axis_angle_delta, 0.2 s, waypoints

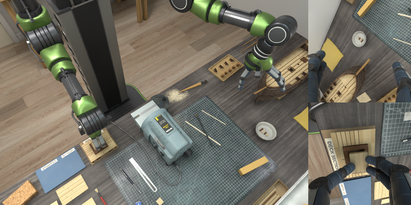R 397 -259 63, 15 -10 -98, 99 2 15, 19, tips 0 -17 143, 12 19 146, -12 20 146. L 657 353 253, 45 12 -88, -75 -49 -45, 126, tips 0 75 145, 12 -74 147, -12 -74 147. Base. Camera 809 -265 934, -42 31 -85, 59 81 0

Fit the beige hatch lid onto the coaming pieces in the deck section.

right position: -0.1 0.0 -0.2; rotation: -0.50 -0.86 0.10 0.5; gripper: 0.4; thumb: 0.0 2.1 -1.0; index: 0.0 -1.9 -0.8; middle: 0.0 -2.0 -0.8
left position: 0.0 0.0 0.0
base: 0.0 0.0 0.0
